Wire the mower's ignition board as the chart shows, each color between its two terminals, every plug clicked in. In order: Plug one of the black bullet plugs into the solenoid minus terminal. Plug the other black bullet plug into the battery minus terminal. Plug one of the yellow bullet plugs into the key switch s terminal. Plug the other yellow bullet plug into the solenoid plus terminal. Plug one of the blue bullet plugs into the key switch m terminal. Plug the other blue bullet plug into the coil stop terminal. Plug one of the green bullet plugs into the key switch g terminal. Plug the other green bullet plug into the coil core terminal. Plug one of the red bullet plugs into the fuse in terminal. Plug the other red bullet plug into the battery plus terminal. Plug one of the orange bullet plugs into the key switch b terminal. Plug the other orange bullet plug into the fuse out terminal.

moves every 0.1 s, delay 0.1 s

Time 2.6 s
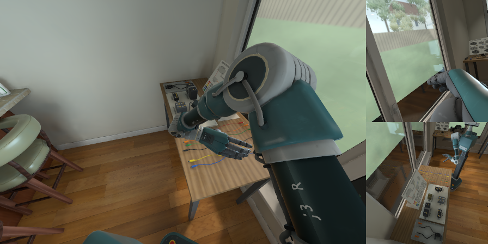C544 R550596322585548522542463417096t515488623i521606624m504606625r487607622l472604602e530524293 E521544

B491558483
B492554483
B492551484
B493547486
B493543487
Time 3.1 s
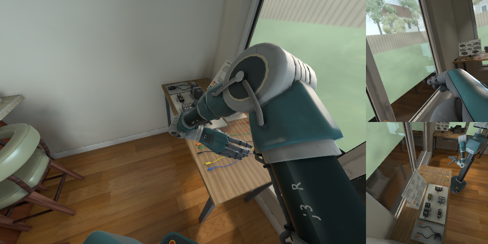C544 R550596322585547522542463417096t515488623i521606624m504606625r487607622l472604602e530524293 E521544

B494538488
B495534490
B496529491
B496524493
B496519494
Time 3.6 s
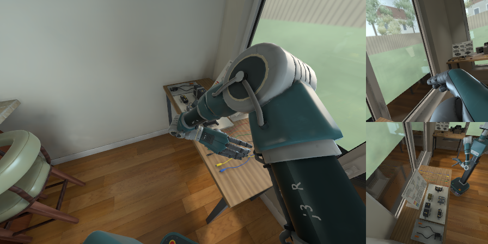C544 R550596322585547522542463417096t515488623i521606624m504606625r487607622l472604602e532524292 E521544

B497514496
B499508497
hold
B503503499
B508507497
